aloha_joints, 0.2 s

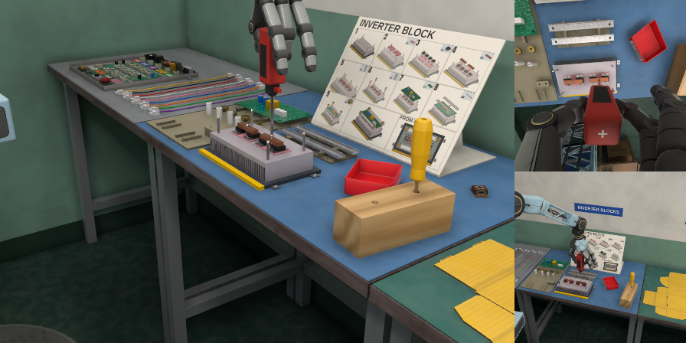R joints 19 24 -11 101 3 55 71, 624 -311 236, -1 -3 -100, -22 -98 3, 35, tips 0 -29 175, 30 94 177, 0 29 177, -30 94 176. Torso joints 460. Base. Camera -87 -1140 457, 58 71 -40, 78 -63 0
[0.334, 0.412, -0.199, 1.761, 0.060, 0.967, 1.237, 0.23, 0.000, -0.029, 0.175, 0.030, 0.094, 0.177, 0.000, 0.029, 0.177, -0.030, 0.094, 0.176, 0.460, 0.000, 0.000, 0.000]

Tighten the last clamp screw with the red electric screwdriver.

[0.334, 0.418, -0.199, 1.765, 0.060, 0.962, 1.237, 0.13, 0.000, -0.002, 0.164, 0.030, 0.095, 0.176, 0.000, -0.015, 0.156, -0.030, 0.094, 0.176, 0.460, 0.000, 0.000, 0.000]
